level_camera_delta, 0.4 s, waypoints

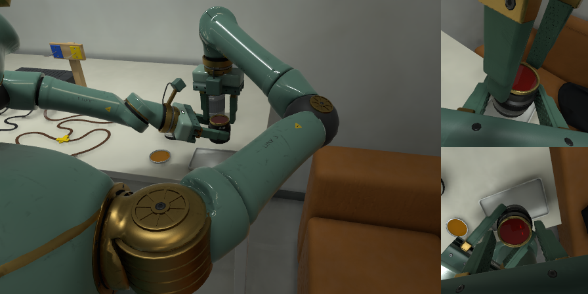R -8 392 686, 0 100 0, 96 0 -29, 57. L -8 429 686, 89 38 27, 29 -1 -96, 56. Camera 1319, -1 58 82, 100 1 0

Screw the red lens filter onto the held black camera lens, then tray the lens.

R500499500500499501486 L500499500500500500493
